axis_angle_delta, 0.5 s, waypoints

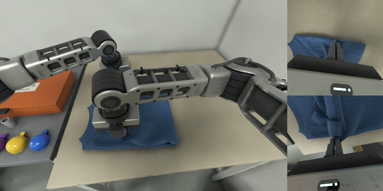R 298 70 548, 6 3 -100, 10 -99 -2, 4. L 544 94 549, 28 -12 -95, 9 -98 16, 3. Base. Head 0 48. Camera 119 0 923, 67 0 -74, 0 -100 0

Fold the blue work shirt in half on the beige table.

right position: -0.2 4.1 -3.8; rotation: -0.91 0.42 -0.02 3.5; gripper: 0.6
left position: -0.2 4.1 -4.0; rotation: -0.84 0.55 -0.05 5.5; gripper: 0.0
base: 0.0 0.0 0.0
